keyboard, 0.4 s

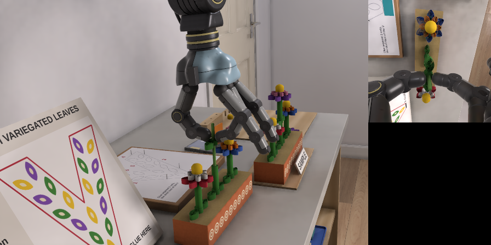R 39 277 788, 6 100 -2, 90 -6 -44, 8, tips 0 -18 158, 30 106 170, 0 14 160, -30 106 171. Camera 442, -2 29 96, 100 7 0

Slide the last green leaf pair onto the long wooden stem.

> f36 x8
